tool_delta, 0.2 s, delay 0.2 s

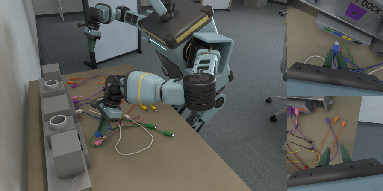R -327 487 1310, -21 96 -20, -68 0 73, 32. L -171 598 689, -35 92 -18, -54 -4 84, 16. Base. Camera 680, 0 53 85, 100 0 0

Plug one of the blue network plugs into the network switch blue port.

R500500500500500500500 L503489533496499519492 B500500500
